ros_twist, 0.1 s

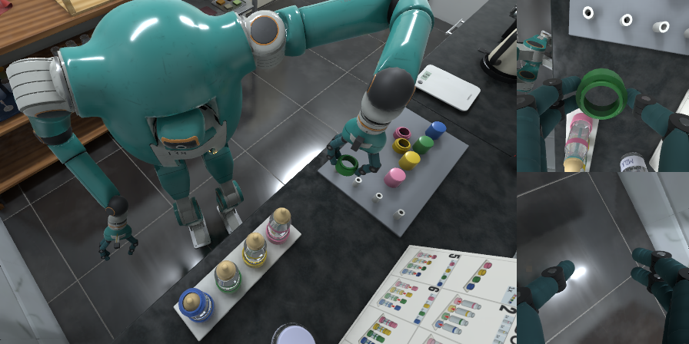R 148 -386 465, 35 -37 -86, -15 -93 34, 61, tips 0 -39 145, 12 39 146, -12 39 146. L 372 327 983, 1 0 -100, 90 44 1, 44, tips 0 31 145, 12 -30 146, -12 -30 146. Base. Camera 598 -35 1536, -46 23 -86, 41 91 3

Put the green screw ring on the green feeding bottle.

right_twist: {linear: {x: 0.000, y: 0.000, z: 0.000}, angular: {x: 0.00, y: 0.00, z: 0.00}}
right_gripper: {position: 0.061}
right_thumb: {thumb_x: 0.000, thumb_y: 0.000, thumb_z: 0.000}
right_index: {index_x: 0.000, index_y: 0.000, index_z: 0.000}
right_middle: {middle_x: 0.000, middle_y: 0.000, middle_z: 0.000}
left_twist: {linear: {x: 0.075, y: -0.282, z: 0.050}, angular: {x: 0.00, y: 0.01, z: 0.74}}
left_gripper: {position: 0.029}
left_thumb: {thumb_x: 0.000, thumb_y: 0.000, thumb_z: 0.000}
left_index: {index_x: 0.000, index_y: 0.000, index_z: 0.000}
left_middle: {middle_x: 0.000, middle_y: 0.000, middle_z: 0.000}
cmd_vel: {linear: {x: 0.000, y: 0.000}, angular: {z: 0.00}}
